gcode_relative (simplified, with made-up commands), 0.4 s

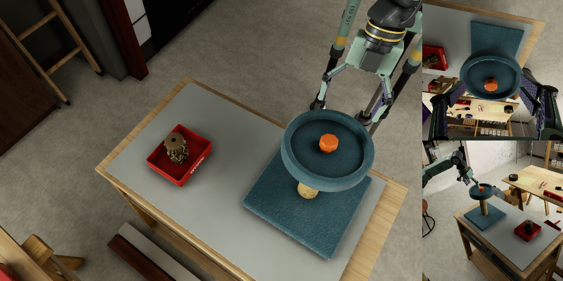R 722 -100 368, 35 -7 -94, 9 100 -4, 102. Camera 1209 -169 922, -46 -26 -85, -38 92 -8

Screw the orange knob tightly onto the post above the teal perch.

G91 G1 X-31.4 Y6.5 Z8.7 A-2.1 B-9.7 C0.8 S119.6
